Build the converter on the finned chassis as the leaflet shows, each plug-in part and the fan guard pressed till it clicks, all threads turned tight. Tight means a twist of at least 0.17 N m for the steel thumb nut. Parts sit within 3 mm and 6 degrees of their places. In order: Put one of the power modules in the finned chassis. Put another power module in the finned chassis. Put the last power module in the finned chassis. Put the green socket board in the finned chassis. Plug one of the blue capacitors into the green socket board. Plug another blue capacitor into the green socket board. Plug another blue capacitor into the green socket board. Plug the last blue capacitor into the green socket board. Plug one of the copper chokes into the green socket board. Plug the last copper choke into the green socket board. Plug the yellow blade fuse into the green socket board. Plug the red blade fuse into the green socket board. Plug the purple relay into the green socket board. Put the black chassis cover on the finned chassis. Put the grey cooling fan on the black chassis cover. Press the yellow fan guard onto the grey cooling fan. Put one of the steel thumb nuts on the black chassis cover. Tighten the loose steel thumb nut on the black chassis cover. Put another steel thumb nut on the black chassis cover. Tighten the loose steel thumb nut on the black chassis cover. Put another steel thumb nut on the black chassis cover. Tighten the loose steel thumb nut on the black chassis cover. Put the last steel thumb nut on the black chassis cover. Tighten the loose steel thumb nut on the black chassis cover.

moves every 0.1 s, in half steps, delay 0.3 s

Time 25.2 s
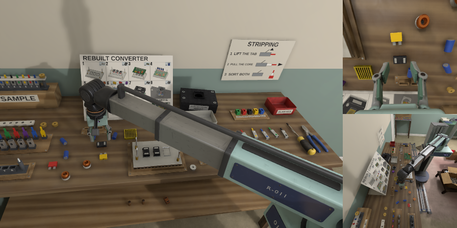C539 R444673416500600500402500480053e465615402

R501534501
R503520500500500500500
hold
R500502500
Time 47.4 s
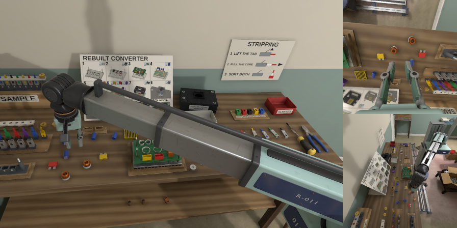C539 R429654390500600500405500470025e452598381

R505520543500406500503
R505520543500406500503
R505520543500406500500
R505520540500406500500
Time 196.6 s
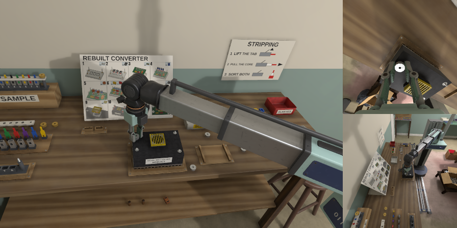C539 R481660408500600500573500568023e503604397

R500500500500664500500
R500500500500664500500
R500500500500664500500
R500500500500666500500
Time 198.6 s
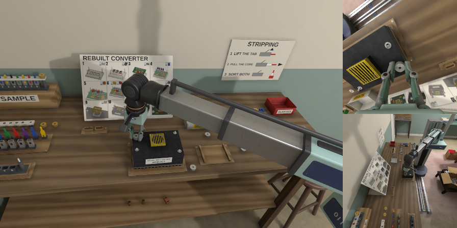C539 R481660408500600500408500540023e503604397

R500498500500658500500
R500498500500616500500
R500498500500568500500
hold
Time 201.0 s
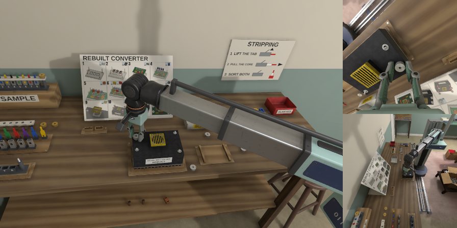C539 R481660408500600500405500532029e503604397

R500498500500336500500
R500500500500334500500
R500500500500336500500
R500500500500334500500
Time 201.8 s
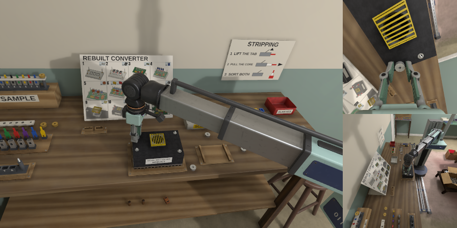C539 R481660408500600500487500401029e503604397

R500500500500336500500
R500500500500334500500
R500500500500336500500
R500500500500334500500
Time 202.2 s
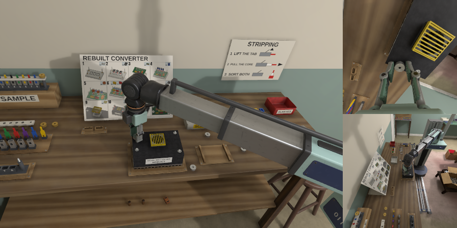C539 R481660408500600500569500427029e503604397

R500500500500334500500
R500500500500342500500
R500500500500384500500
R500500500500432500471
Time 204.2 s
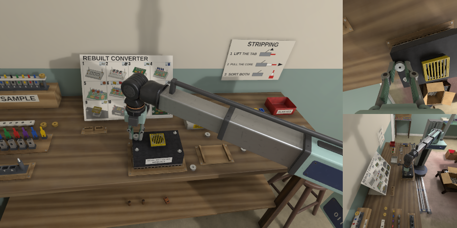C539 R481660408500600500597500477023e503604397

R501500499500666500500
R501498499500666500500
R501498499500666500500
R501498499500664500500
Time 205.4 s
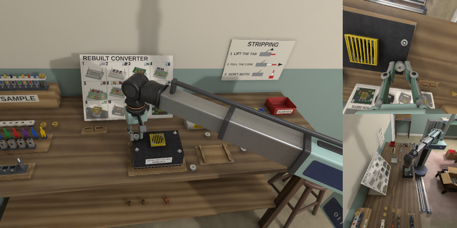C539 R481660408500600500403500475023e503604397

R500498500500664500500
R500498500500666500500
R500498500500666500500
R500498500500658500500
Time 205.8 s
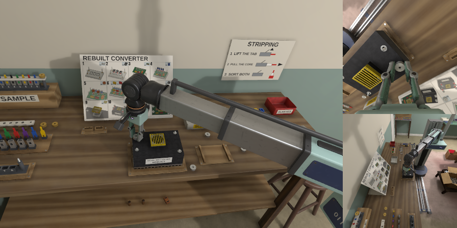C539 R481660408500600500419500559023e503604397

R500498500500616500500
R500498500500568500500
hold
hold
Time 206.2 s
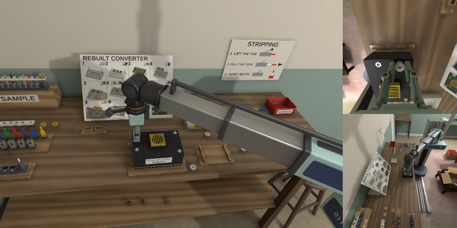C539 R481660408500600501494499600023e503604396

hold
hold
R500498500500500500510
R500498500500500500506
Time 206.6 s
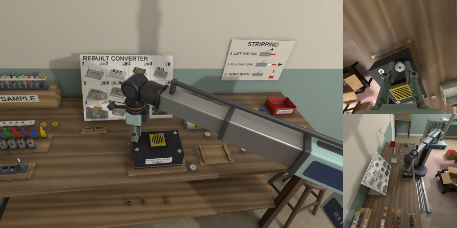C539 R481660408500600501523499597023e503604396

hold
hold
R500500500499492501500
R500500500500452500500
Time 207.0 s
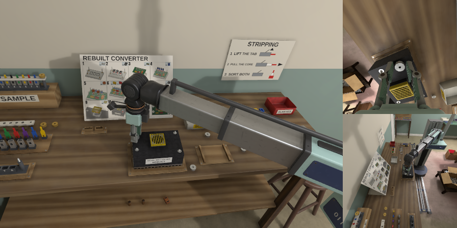C539 R481660408500600501524499597032e503604396

R500500500500404500500
R500500500500364500500
R500500500500346500500
R500500500500338500500
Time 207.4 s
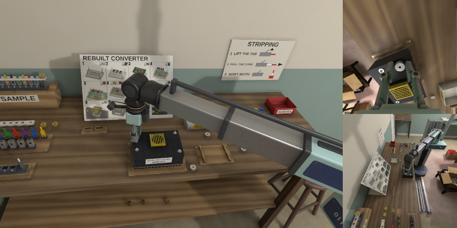C539 R481660408500600500522500598030e503604397

R500502500500336500500
R500502500500334500500
R500502500500334500500
R500500500500336500500
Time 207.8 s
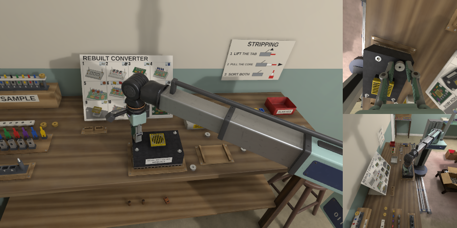C539 R481660408500600500455500589029e503604397

R500500500500336500500
R500500500500336500500
R500500500500334500500
R500500500501334499500
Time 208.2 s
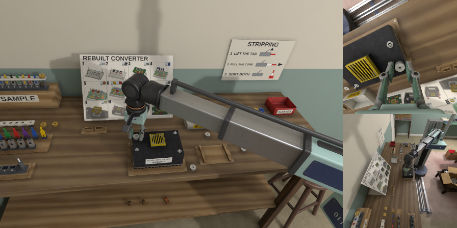C539 R481660408499600500402499521029e503604397

R500500500501334499500
R500500500500336500500
R500500500500336500500
R500500500500336500500
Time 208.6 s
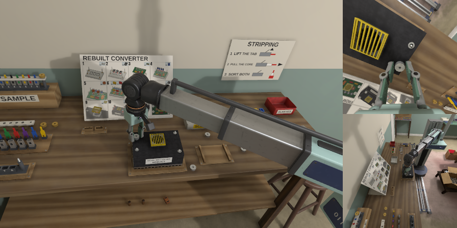C539 R481660408500600500429499430029e503604397

R500500500500334500500
R500500500500334500500
R500500500500334500500
R500500500500336500500
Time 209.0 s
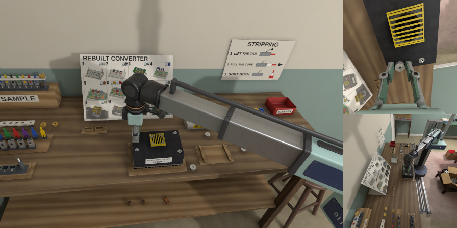C539 R481660408500600500509500400029e503604397

R500500500500336500500
R500500500500336500500
R500500500500334500500
R500502500500334500500
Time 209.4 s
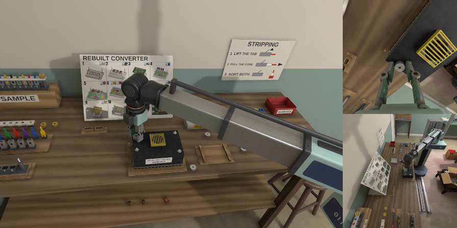C539 R481660408500600500583500444029e503604397

R500502500500342500500
R500502500500384500500
R500500500500432500471
hold
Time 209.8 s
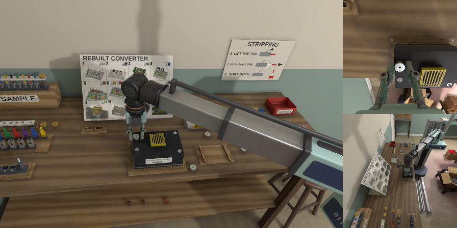C539 R481660408500600500596500529029e503604397

hold
hold
R500500500500508500500
R500500500500550500500
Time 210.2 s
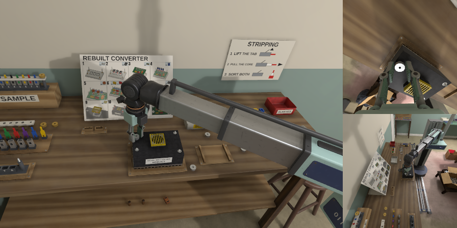C539 R481660408500600500570500572024e503604397

R500500500500598500500
R500500500500636500500
R500500500500654500500
R500500500500660500500
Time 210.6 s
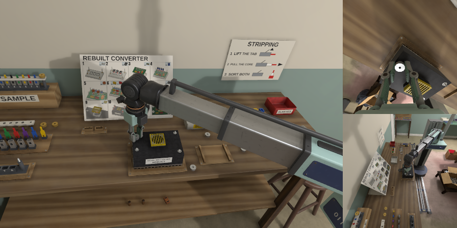C539 R481660408500600500570500571023e503604397

R500500500500664500500
R500500500500664500500
R500500500500666500500
R500500500500666500500
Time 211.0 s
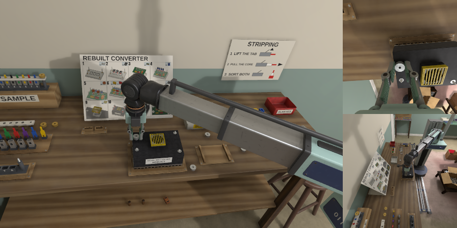C539 R481660408500600500600500499023e503604397

R501500499500666500500
R501498499500666500500
R501498499500664500500
R501498499500664500500
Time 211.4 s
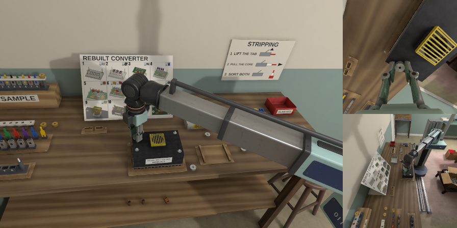C539 R481660408500600500571500430023e503604397

R501498499500664500500
R501498499500666500500
R501498499500666500500
R501498499500666500500
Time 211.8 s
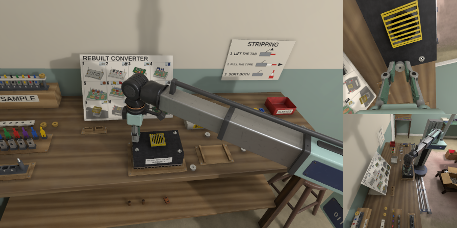C539 R481660408500600500479500402023e503604397

R501498499500666500500
R501498499500664500500
R501498499500664500500
R501498499500664500500
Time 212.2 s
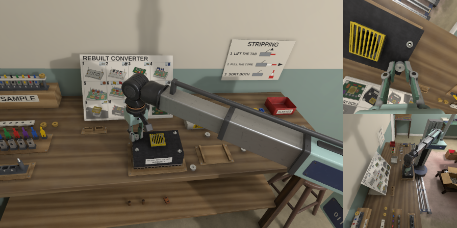C539 R481660408500600500411500454023e503604397

R500498500500666500500
R500498500500666500500
R500498500500666500500
R500498500500666500500
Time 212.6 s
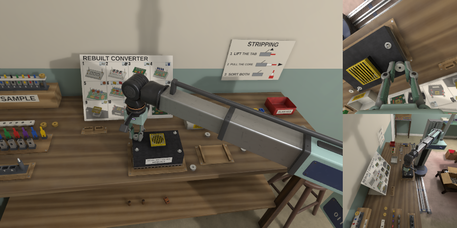C539 R481660408500600500408500540023e503604396

R500498500499656501500
R500498500499616501500
R500498500500568500500
hold
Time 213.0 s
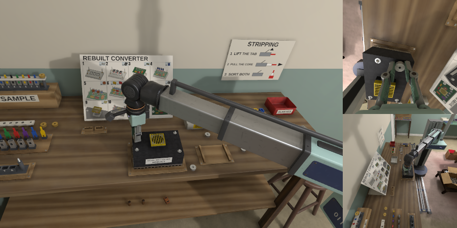C539 R481660408500600501473500596023e503604396

hold
hold
hold
R500498500500500500510
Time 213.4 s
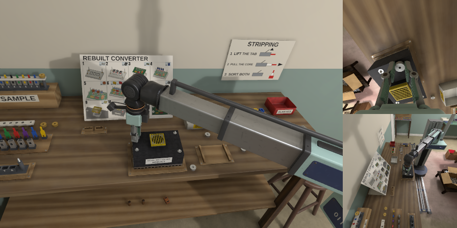C539 R481660408500600500522500597023e503604397

R500498500500500500506
hold
hold
hold
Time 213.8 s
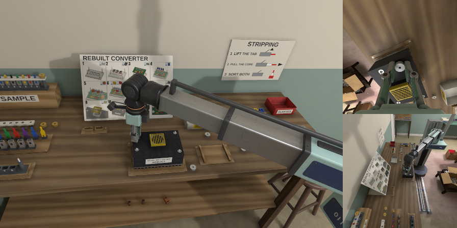C539 R481660408500600500524500597024e503604396

hold
R500500500500492500500
R500500500500452500500
R500500500500404500500
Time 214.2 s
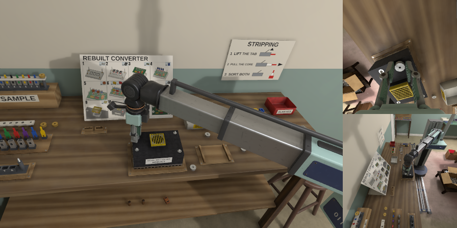C539 R481660408500600500524500597029e503604397

R500500500500366500500
R500500500500348500500
R500500500500342500500
R500500500500338500500
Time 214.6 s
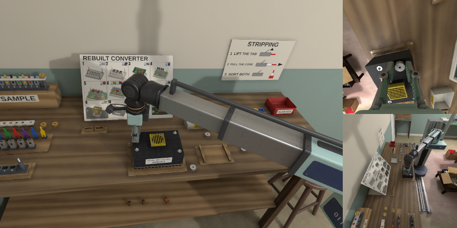C539 R481660408500600500504500600029e503604397

R500500500500338500500
R500500500500338500500
R500500500500338500500
R500500500500338500500
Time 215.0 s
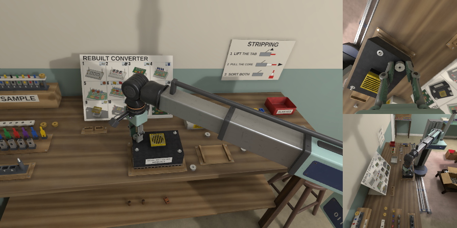C539 R481660408500600500429499571029e503604397

R500500500500336500500
R500500500500336500500
R500500500501336499500
R500500500501338499500
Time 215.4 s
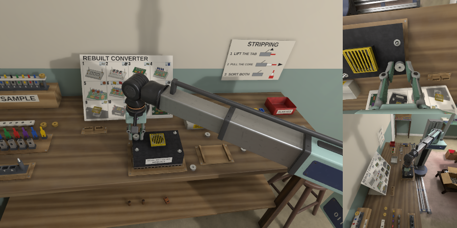C539 R481660408499600500402499481029e503604397

R500500500501338499500
R500500500500338500500
R500500500500338500500
R500500500500338500500
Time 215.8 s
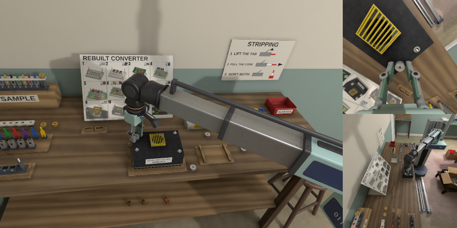C539 R481660408500600500452500412029e503604397

R500500500500338500500
R500500500500338500500
R500500500500336500500
R500500500500336500500
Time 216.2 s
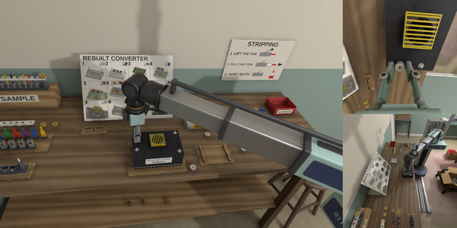C539 R481660408500600500536500407029e503604397

R500500500500336500500
R500500500500346500500
R500500500500386500500
R500500500500434500471
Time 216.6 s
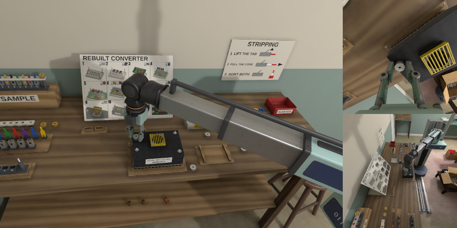C539 R481660408500600500595500468029e503604397

hold
hold
hold
hold
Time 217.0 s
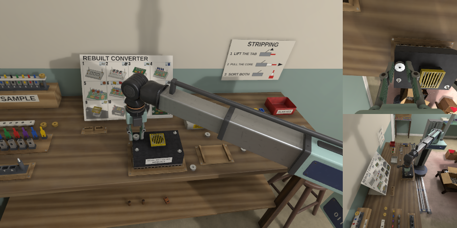C539 R481660408500600500596500526029e503604397

hold
R500500500500508500500
R500500500500548500500
R500500500500596500500
R500500500500636500500
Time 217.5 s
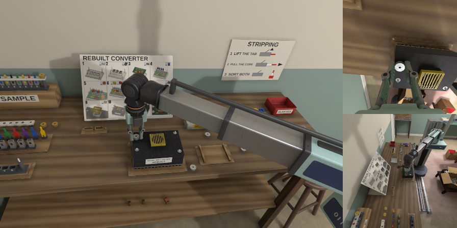C539 R481660408500600500596500528023e503604397

R500500500500654500500
R500500500500662500500
R500500500500664500500
R500500500500664500500
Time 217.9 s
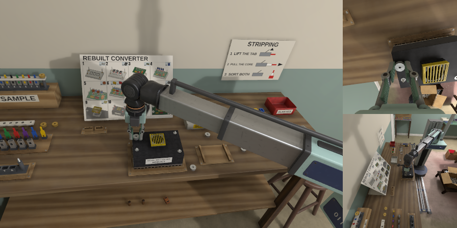C539 R481660408500600500600500490023e503604397

R501500499500664500500
R501500499500664500500
R501500499500666500500
R501500499500666500500
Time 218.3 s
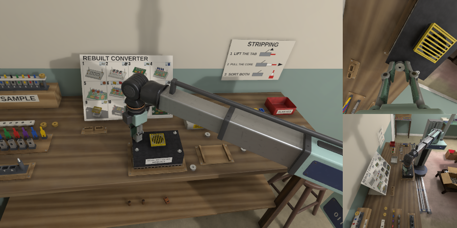C539 R481660408500600500557500418023e503604397

R501500499500666500500
R501500499500666500500
R501500499500666500500
R500500500500666500500
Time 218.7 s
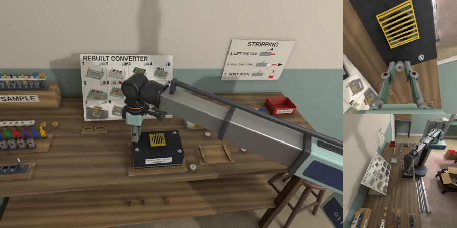C539 R481660408500600500483500401023e503604397

R500500500500668500500
R500500500500668500500
R500500500499668501500
R500500500499666501500
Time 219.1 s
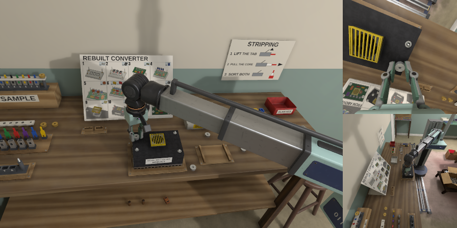C539 R481660408500600500409500460024e503604396

R501500501500668500500
R501500501500668500500
R503500500500660500500
R501500499500620500500
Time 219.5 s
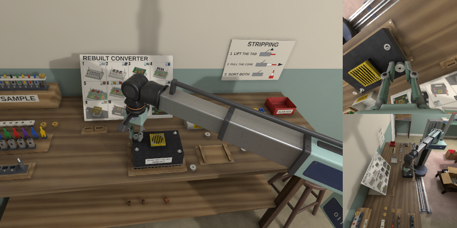C539 R481660408500600500411500545024e503604396

hold
hold
hold
R501500499500506500500
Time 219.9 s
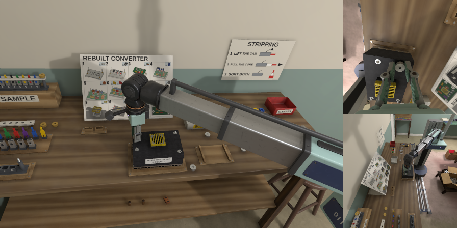C539 R481660409500600500473499596024e503604397

hold
hold
hold
R503500497500500500510
